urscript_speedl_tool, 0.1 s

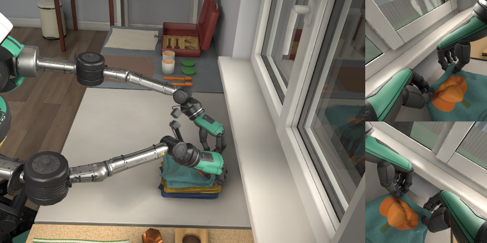R 138 798 826, 14 97 21, 97 -18 15, 5, tips 14 39 123, 21 58 126, 5 58 125, -13 53 122, -28 54 109. L 145 797 928, 10 97 -23, -91 18 37, 1, tips 20 -41 124, 21 -58 126, 4 -56 125, -12 -50 122, -28 -52 109. Base. Camera 870, 3 58 81, 100 -6 0

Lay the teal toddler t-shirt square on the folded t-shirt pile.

speedl(in_tool([-0.012, 0.015, 0.027, -0.08, -0.06, -0.04]), a=5) # right
rq_move(255) # right
set_thumb([0.000, 0.000, 0.000]) # right
set_index([0.000, 0.000, 0.000]) # right
set_middle([0.000, 0.000, 0.000]) # right
set_ring([0.000, 0.000, 0.000]) # right
set_little([0.000, 0.000, 0.000]) # right
speedl(in_tool([-0.013, -0.013, 0.021, 0.14, -0.08, 0.05]), a=5) # left
rq_move(255) # left
set_thumb([0.000, 0.000, 0.000]) # left
set_index([0.000, 0.000, 0.000]) # left
set_middle([0.000, 0.000, 0.000]) # left
set_ring([0.000, 0.000, 0.000]) # left
set_little([0.000, 0.000, 0.000]) # left
set_base([0.000, 0.000, 0.00])
